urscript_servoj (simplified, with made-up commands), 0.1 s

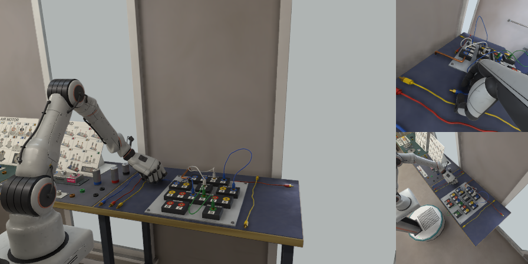R joints -5 34 103 132 -55 -19, 703 -93 851, 32 -3 -95, 2 -100 4, 11, tips 25 44 154, 25 90 156, 9 62 105, -14 57 94, -30 56 84. Torso joints 500. Base. Camera -541 -717 1477, 92 28 -26, 29 -96 -2
servoj([-0.0889, 0.5941, 1.8008, 2.3067, -0.9595, -0.3286])
rq_move(235)
set_thumb([0.025, 0.044, 0.154])
set_index([0.025, 0.090, 0.156])
set_middle([0.009, 0.062, 0.105])
set_ring([-0.014, 0.057, 0.094])
set_little([-0.030, 0.056, 0.084])
set_torso([0.500])
set_base([0.000, 0.000, 0.0000])

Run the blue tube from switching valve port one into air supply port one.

servoj([-0.0923, 0.5997, 1.7969, 2.3043, -0.9624, -0.3206])
set_little([-0.029, 0.055, 0.085])
set_base([0.000, 0.000, -0.0003])
